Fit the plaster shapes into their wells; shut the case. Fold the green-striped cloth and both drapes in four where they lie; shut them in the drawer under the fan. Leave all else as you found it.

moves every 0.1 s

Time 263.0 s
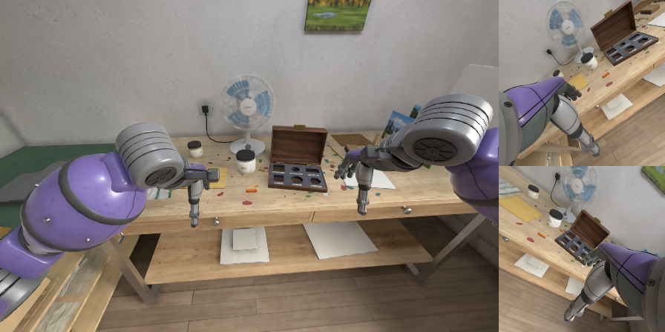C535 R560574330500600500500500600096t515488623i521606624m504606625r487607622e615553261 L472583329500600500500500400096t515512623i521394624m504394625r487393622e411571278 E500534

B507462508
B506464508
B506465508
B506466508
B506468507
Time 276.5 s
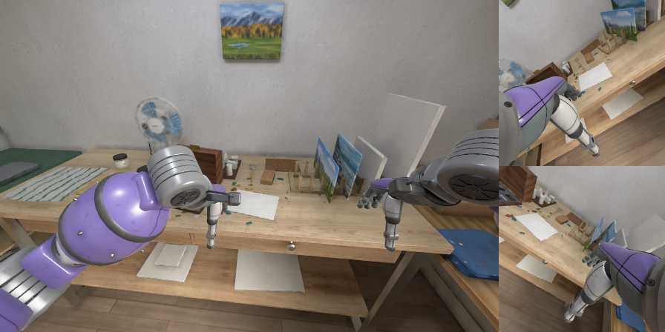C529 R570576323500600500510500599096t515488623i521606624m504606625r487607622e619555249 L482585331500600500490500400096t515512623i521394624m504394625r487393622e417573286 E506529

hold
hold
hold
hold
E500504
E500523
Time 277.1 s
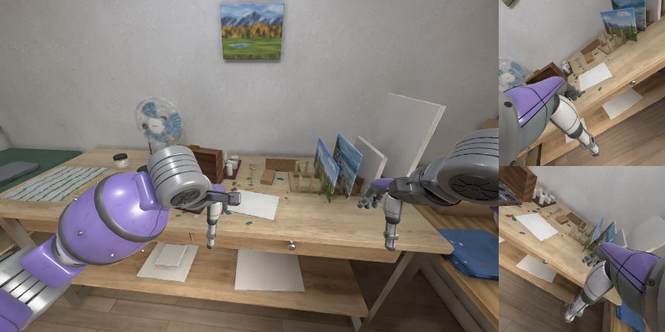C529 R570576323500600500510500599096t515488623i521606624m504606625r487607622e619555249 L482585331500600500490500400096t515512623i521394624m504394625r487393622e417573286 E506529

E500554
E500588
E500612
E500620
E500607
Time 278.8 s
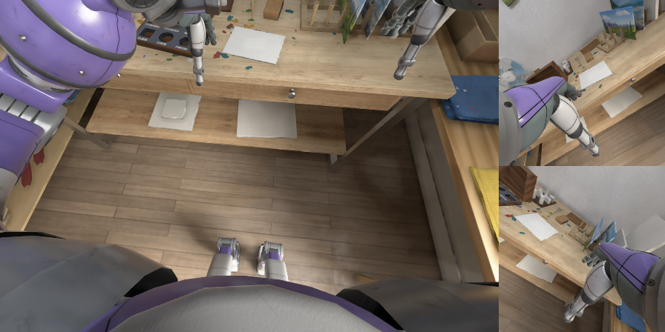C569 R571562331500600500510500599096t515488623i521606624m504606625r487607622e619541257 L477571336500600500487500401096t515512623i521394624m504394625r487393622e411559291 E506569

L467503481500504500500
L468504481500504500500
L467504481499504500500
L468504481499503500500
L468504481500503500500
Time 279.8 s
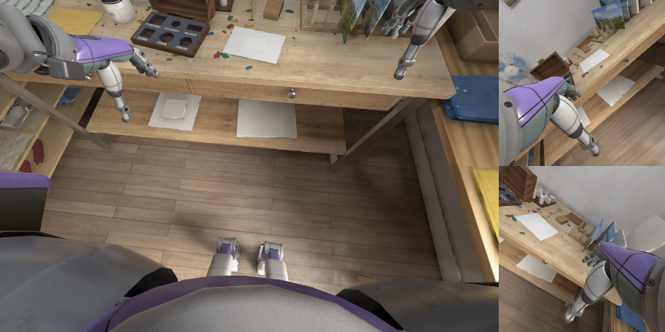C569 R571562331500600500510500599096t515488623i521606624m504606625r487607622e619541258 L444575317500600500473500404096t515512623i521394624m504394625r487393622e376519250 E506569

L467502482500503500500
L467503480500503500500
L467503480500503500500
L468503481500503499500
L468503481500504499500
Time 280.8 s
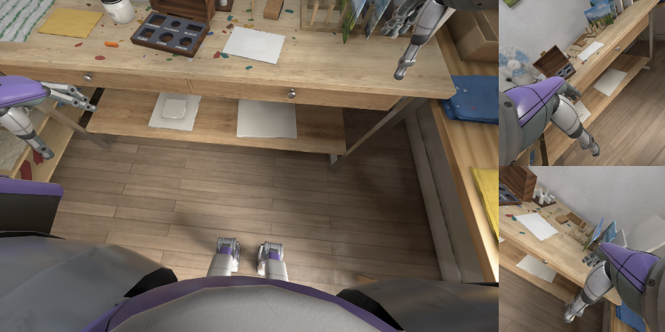C569 R571562331500600500511500599096t515488623i521606624m504606625r487607622e618541258 L412578298500600500462500408096t515512623i521394624m504394625r487393622e398468237 E506569

L492501495
L497501498
hold
hold
E499496
E495476
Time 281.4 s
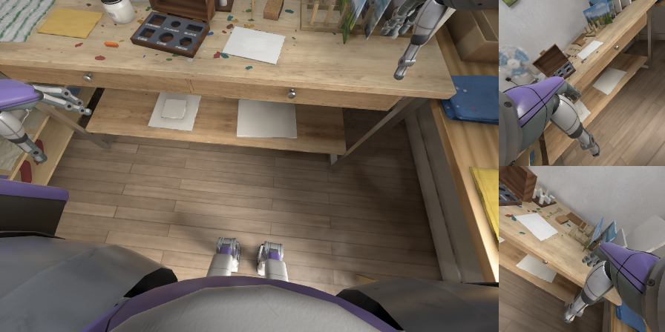C569 R571562331500600500510500599096t515488623i521606624m504606625r487607622e618541258 L410579297500600500461499408096t515512623i521394624m504394625r487393622e399467239 E506569

E488447
E482419
E480408
E483421
hold
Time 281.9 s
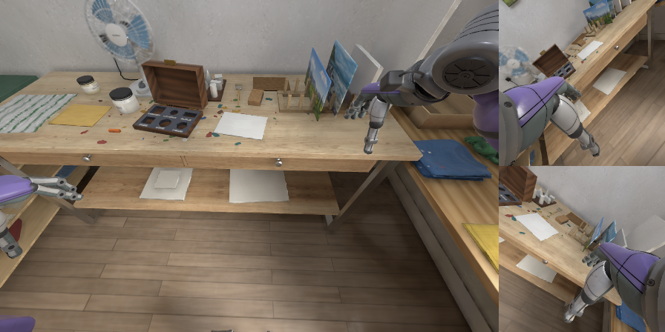C548 R563568331500600500502500600096t515488623i521606624m504606625r487607622e616548261 L405585284500600500469499405096t515512623i521394624m504394625r487393622e399474225 E501548

hold
hold
hold
hold
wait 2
B501501500
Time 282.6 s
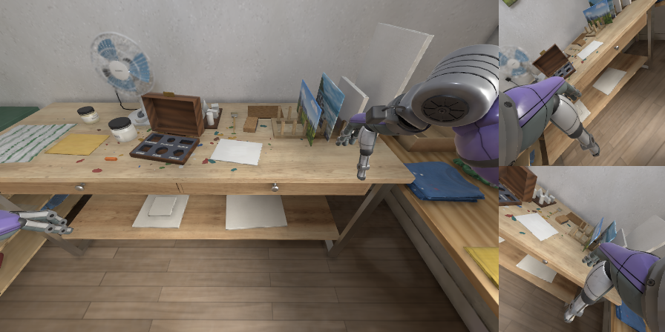C544 R561570331500600500501500600096t515488623i521606624m504606625r487607622e616550262 L404587281500600500470500405096t515512623i521394624m504394625r487393622e399475223 E500543

B504503500
B511507500
B518511500
L499501502 B526516500
B532520500
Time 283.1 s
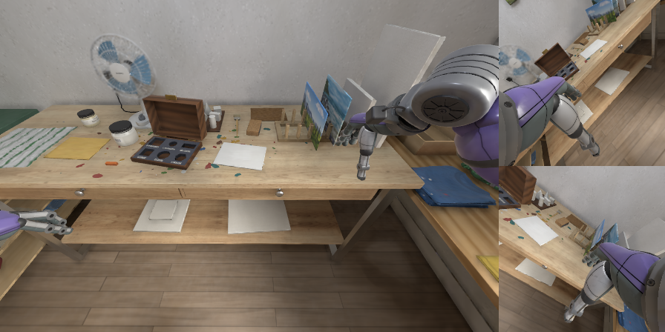C543 R561570331500600501501499600096t515488623i521606624m504606625r487607622e616550261 L404587281500600500470500405096t515512623i521394624m504394625r487393622e400476221 E500543

B538524500
B543527500
B548530500
B553533500
B556535500
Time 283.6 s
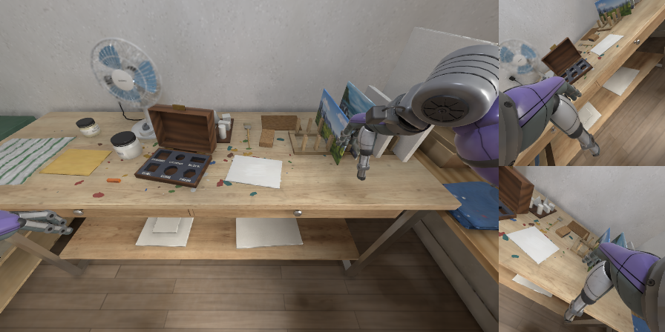C543 R561570331500600500501500600096t515488623i521606624m504606625r487607622e617550260 L404587281500600500470500405096t515512623i521394624m504394625r487393622e401475220 E500543

B559537500
B561538500
B560538500
B561538500
B562539500
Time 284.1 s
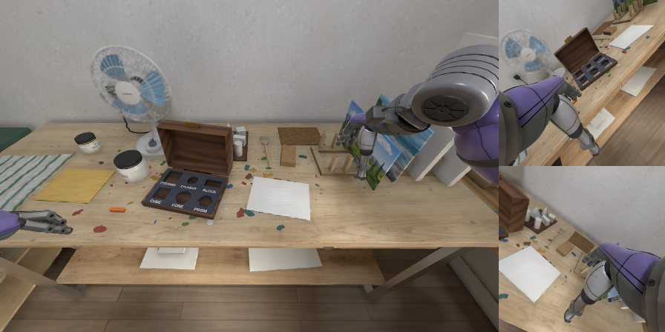C543 R561570331500600501501499600096t515488623i521606624m504606625r487607622e617550260 L404587281500600500470500405096t515512623i521394624m504394625r487393622e401475220 E500543

B560538500
B556536500
B553533500
B551531500
B547529500
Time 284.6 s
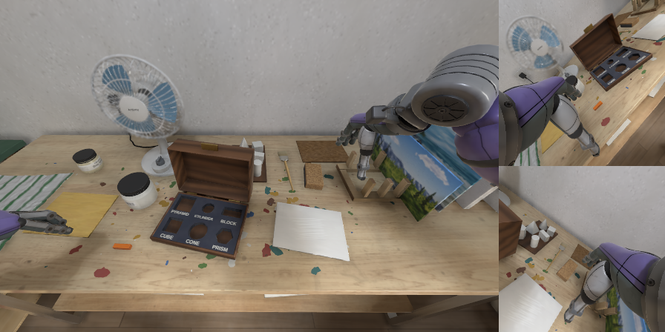C543 R561570331500600500501500600096t515488623i521606624m504606625r487607622e617550260 L405587281500600500470500405096t515512623i521394624m504394625r487393622e401475220 E500543

B541526500
B535522500
B528518500
L502498497501500500500 B522514500
B515510500
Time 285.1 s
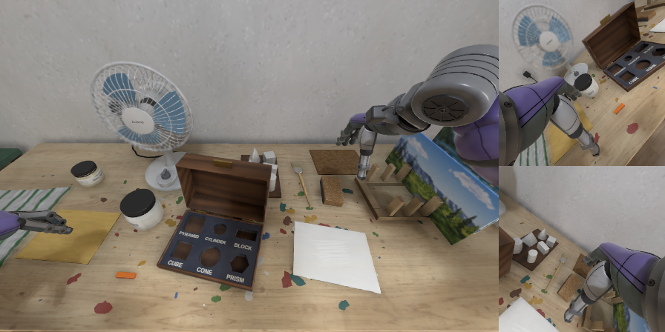C544 R561570331500600500501500600096t515488623i521606624m504606625r487607622e616550261 L405587281500600500470500405096t515512623i521394624m504394625r487393622e400475221 E500543

B509505500
hold
hold
hold
hold
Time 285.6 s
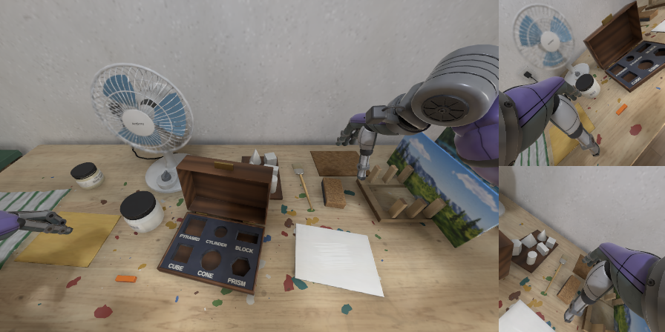C543 R561570331500600500501500600096t515488623i521606624m504606625r487607622e615550263 L404587281500600500470500405096t515512623i521394624m504394625r487393622e399476222 E500543

hold
hold
L500500500
hold
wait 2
Rr500499500
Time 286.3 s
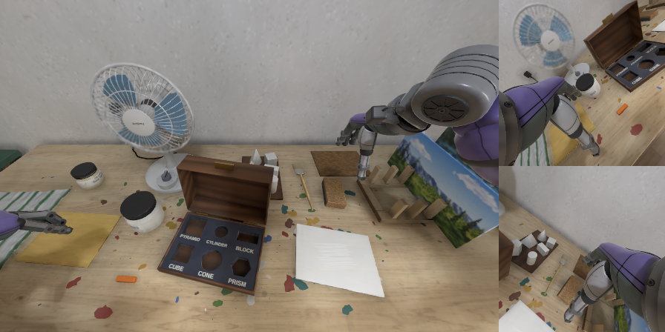C544 R561570331500600500501500600096t515488623i521606624m504606625r487607622e616550262 L404587281500600500470500405096t515512623i521394624m504394625r487393622e399476222 E500543

Ri501500500m501500500r500480501
Ri502500500m502500500r501448487
Rr502437457
Ri502500500r502457447
Rr502485460
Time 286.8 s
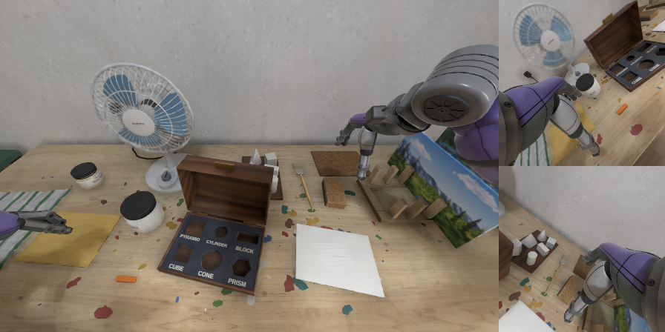C544 R561570331500600500501500600096t515488623i523605624m506606625r489540577e616550262 L404587281500600500470500405096t515512623i521394624m504394625r487393622e399476222 E500543

Rr501498486
Rr500500494
R499500501t500502501i500498501m500497500
R495501506t500504501i500496501m500498500
R490502512t500502501i500495501
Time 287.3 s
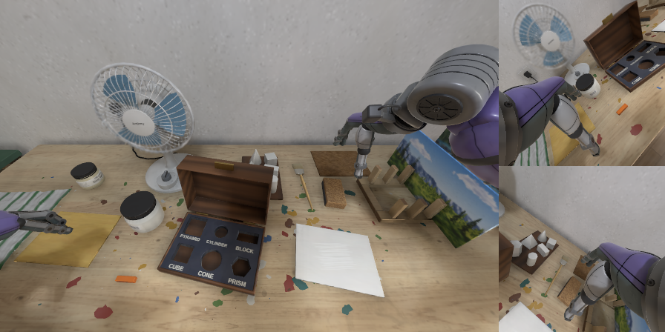C543 R559570333500600500500500600096t515490624i524602625m506604625r490540566e615550264 L404587281500600500470500405096t515512623i521394624m504394625r487393622e399476222 E500543

R484504519t500505501i500495500m500495500
R481504524t500507502i500498501m500497501
R479505527t500518503i500495502m500493501r500500497
R478505527t500503500i500495500m500497500r501500500
R478505526t500504498i500492499m501492499
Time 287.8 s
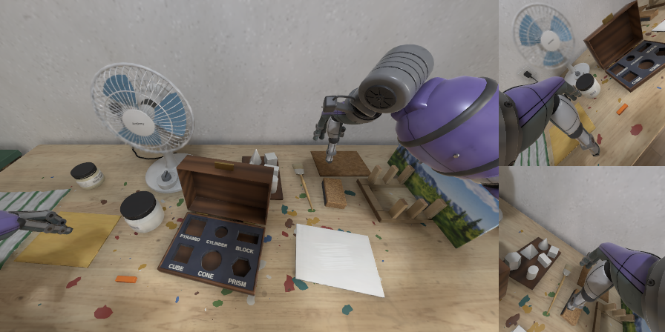C544 R549573346500600500501500600079t515502626i524594627m506598626r490540565e604553276 L404587281500600500470500405096t515512623i521394624m504394625r487393622e399476222 E500543

R478504526t500502498i500495498m501490499
R479504526t500507499i500493499m500489500
R479505526t500505500i500497500m500496500r499500499
R481504523t500516499i499491500m500492499r499500497
R484504519t500503500i500496500m500496500r499500500
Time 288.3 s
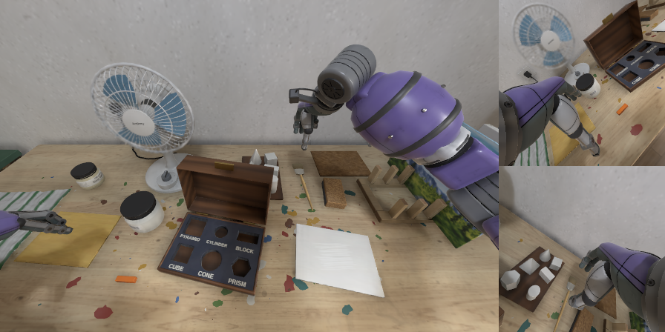C544 R538575359500600500501500600057t515513624i523585625m506585625r490540564e592554286 L404587281500600500470500405096t515512623i521394624m504394625r487393622e399476222 E500543

R488502514t500503500i500496500m500495500r500500501
R492502510t500502500i500498500
R495501506t500512499i500494500m500495500r500500499
Rt500501500i500499500m500499500r500500501
Rt500497500i500499500m500499500
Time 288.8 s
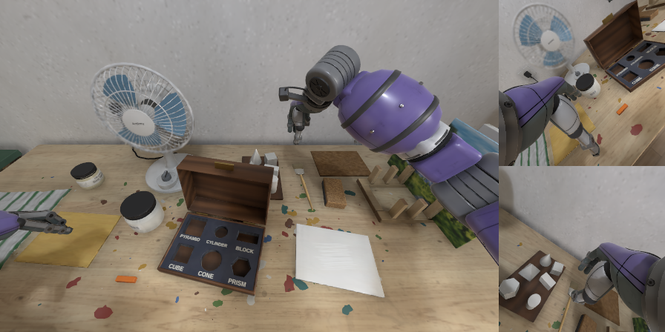C544 R535576363500600500501500600047t515518624i523580625m506580625r490540566e587553289 L404587281500600500470500405096t515512623i521394624m504394625r487393622e399476222 E500543

Rr500500501
hold
R501500499 B500499501
R502500499 B500498503
R504500498500501500500 B501497506
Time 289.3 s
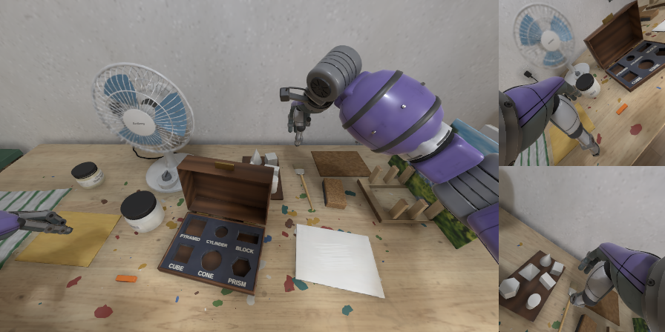C544 R535576362500600500501500600052t515513624i523580625m506581625r490540566e587553289 L404587281500600500470500405096t515512623i521394624m504394625r487393622e399476222 E500543

R505500497500502500500 B501495509
R506500497500503500500 B501494511
R507500496500503501500 B501493513
R507500494500503501500 B502491515
R508500493499503500500 B502490518
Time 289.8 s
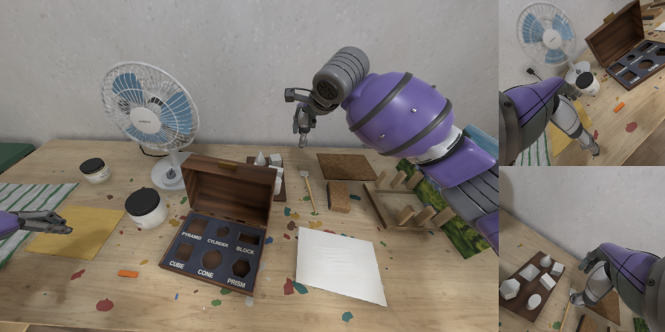C543 R539576360500600501506499600052t515513624i523580625m506581625r490540566e590554287 L405587281500600500470500405096t515512623i521394624m504394625r487393622e399476223 E500543

R510501494499504499500 B502489519
R509500493500504500500 B502488521
R509500492500504500500 B502488521
R510500491500505500500 B502488522
R510500491500505500500 B503487523
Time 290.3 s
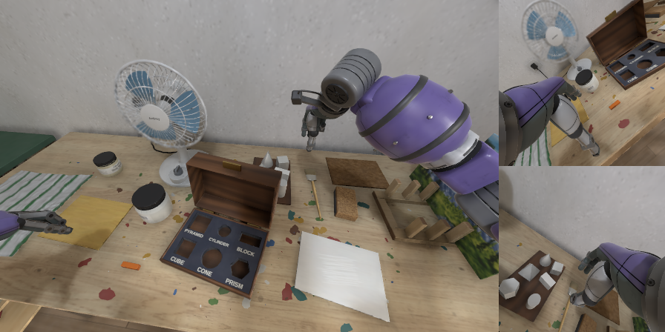C543 R544576356500600500514500599052t515513624i523580625m506581625r490540566e594554284 L404587281500600500470500405096t515512623i521394624m504394625r487393622e398476223 E500543

R510500491500504500500 B503487524
R511501491499504500500e506504494 B503487524
R510501490499505500500 B502487524
R509500490500505500500 B502486524
R510499491500505500500 B502487523
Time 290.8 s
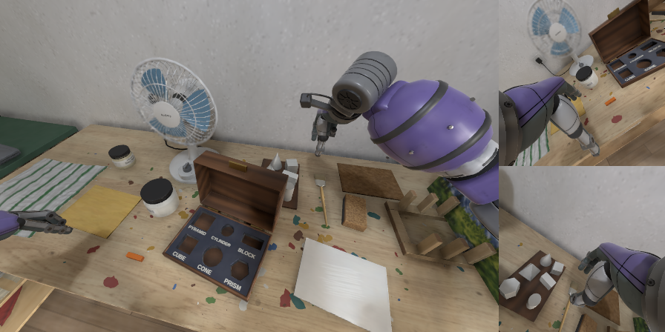C543 R549576351500600500522500598052t515513624i523580625m506581625r490540566e598555280 L405587281500600500470500405096t515512623i521394624m504394625r487393622e399476223 E500543

R509500491500504500500 B503487523
R508500491500504500500 B503488521
R506500492500504500500 B502489520
R507500492500504500500 B502490518
R506500492500503500500 B502491516
